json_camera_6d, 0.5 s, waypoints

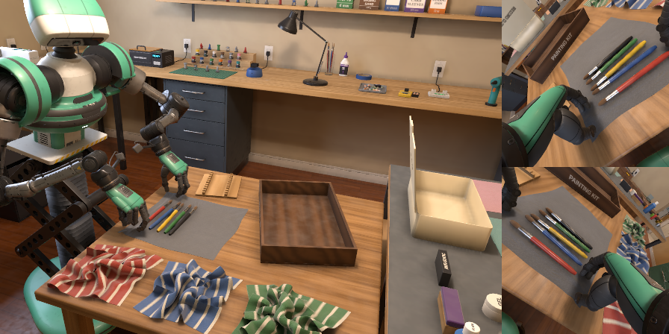R -357 173 1168, -12 89 44, 96 21 -17, 35, tips 15 22 125, 24 72 126, 6 72 125, -10 40 66, -22 40 59. L -274 84 1366, -12 89 44, -90 -29 32, 35, tips 15 -22 124, 24 -72 125, 6 -72 125, -10 -40 66, -21 -39 59. Base. Camera 1425, 4 -91 -42
{"right": {"position": [-0.357, 0.173, 1.168], "rotation": [0.246, -0.404, 0.881, 0.962, 0.212, -0.171], "gripper": 0.035, "thumb": [0.015, 0.022, 0.125], "index": [0.024, 0.072, 0.126], "middle": [0.006, 0.072, 0.125], "ring": [-0.010, 0.040, 0.066], "little": [-0.022, 0.040, 0.059]}, "left": {"position": [-0.274, 0.084, 1.366], "rotation": [-0.414, 0.357, -0.837, -0.902, -0.286, 0.324], "gripper": 0.035, "thumb": [0.015, -0.022, 0.124], "index": [0.024, -0.072, 0.125], "middle": [0.006, -0.072, 0.125], "ring": [-0.010, -0.040, 0.066], "little": [-0.021, -0.039, 0.059]}, "base": [0.000, 0.000, 0.000]}

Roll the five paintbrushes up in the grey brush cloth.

{"right": {"position": [-0.357, 0.181, 1.172], "rotation": [0.246, -0.404, 0.881, 0.962, 0.211, -0.172], "gripper": 0.035, "thumb": [0.015, 0.021, 0.125], "index": [0.024, 0.072, 0.125], "middle": [0.006, 0.072, 0.126], "ring": [-0.010, 0.041, 0.066], "little": [-0.022, 0.040, 0.059]}, "left": {"position": [-0.275, 0.094, 1.370], "rotation": [-0.414, 0.358, -0.837, -0.902, -0.285, 0.324], "gripper": 0.036, "thumb": [0.015, -0.021, 0.125], "index": [0.024, -0.071, 0.125], "middle": [0.006, -0.072, 0.125], "ring": [-0.010, -0.040, 0.066], "little": [-0.021, -0.039, 0.059]}, "base": [0.000, 0.000, 0.000]}
